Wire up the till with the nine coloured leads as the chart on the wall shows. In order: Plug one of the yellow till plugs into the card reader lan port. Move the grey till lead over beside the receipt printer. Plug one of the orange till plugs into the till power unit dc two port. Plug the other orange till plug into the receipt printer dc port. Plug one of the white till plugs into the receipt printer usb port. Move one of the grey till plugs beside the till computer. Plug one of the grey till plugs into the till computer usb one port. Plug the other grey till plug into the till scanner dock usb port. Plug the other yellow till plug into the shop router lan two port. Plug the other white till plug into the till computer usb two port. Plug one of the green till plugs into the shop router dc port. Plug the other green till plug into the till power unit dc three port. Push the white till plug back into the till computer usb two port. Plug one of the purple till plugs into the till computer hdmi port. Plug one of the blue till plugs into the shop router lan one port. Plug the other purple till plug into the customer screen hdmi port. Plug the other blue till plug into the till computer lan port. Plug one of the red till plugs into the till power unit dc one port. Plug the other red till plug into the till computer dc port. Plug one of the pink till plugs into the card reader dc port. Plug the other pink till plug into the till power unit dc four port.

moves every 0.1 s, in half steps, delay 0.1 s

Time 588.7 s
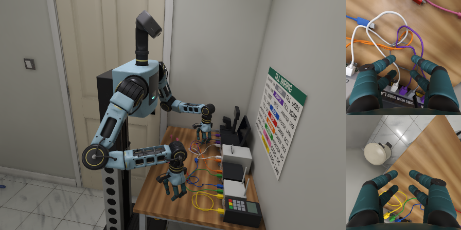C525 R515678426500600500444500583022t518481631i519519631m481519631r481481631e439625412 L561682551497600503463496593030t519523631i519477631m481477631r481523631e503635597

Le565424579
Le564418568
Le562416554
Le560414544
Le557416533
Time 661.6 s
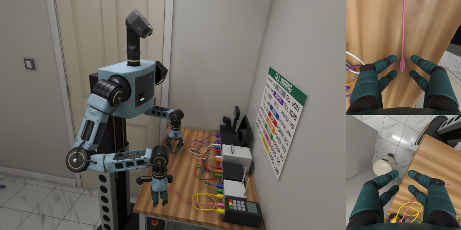C525 R498677414500600500476500597019t519483631i519517631m481518631r481483631e423633418 L515689535500600500400500494027t519522631i519479631m481478631r481521631e451634577

L499500503
R499498503
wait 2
L500520500
L500540500
L500552500
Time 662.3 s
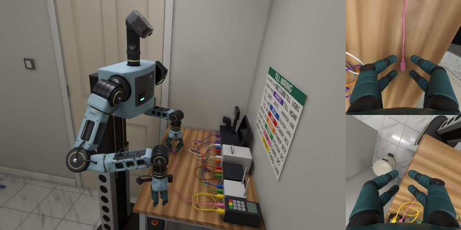C525 R499676415500600500476500597019t519483631i519517631m481518631r481483631e423633418 L515692535500600500400500494027t519522631i519479631m481478631r481521631e451634577

L500550500
L500534500
hold
hold
L498500501
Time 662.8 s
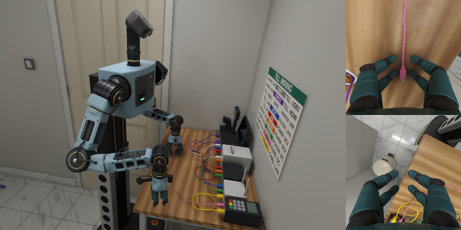C525 R499676415500600500476500597019t519483631i519517631m481518631r481483631e423633418 L515698535500600500400500494027t519522631i519479631m481478631r481521631e452634576

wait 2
Lt500495500i500505500m500504500r500495500
hold
Lt500495500i500505500r500495500
Lt500495500i500505500m500504500r500495500
Lt500495500i500505500r500495500
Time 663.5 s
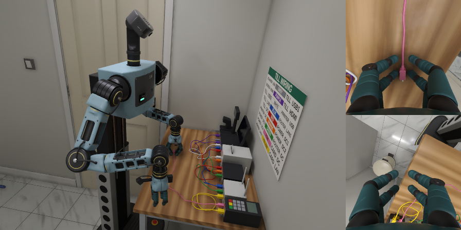C525 R499676415500600500476500597019t519483631i519517631m481518631r481483631e423633418 L515698535500600500400500494017t519517631i519483631m481482631r481516631e451634576

Lt500495500i500505500m500504500r500495500
Lt500495500i500505500m500504500r500495500
Lt500495500i500505500m500501500r500499500
Lt500495500i500505500m500499500r500501500
Lt500495500i500505500
